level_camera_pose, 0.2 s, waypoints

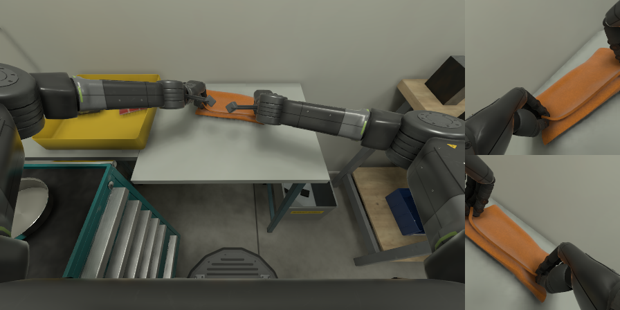R 91 507 524, 2 96 26, 5 -26 96, 0, tips 14 38 125, 20 50 125, 5 49 125, -12 47 122, -28 49 110. L -112 506 566, 6 97 25, -23 26 -94, 0, tips 14 -41 124, 22 -54 127, 4 -45 124, -13 -47 122, -28 -49 109. Base. Head 0 55. Camera 533, 0 83 56, 100 0 0
R523627381502596526505474596000t500500500i500500500m500500500r500500500l500500500 L472627392506597525477526406000t500500500i500500500m500500500r500500500l500500500 B500500500 E500500

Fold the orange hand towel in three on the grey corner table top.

R523627380501598521505479598000t502514494i500495498m500501499r499507501l499506501 L472627391505598520476521405000t502491496i498505498m500494501r499493501l499494501
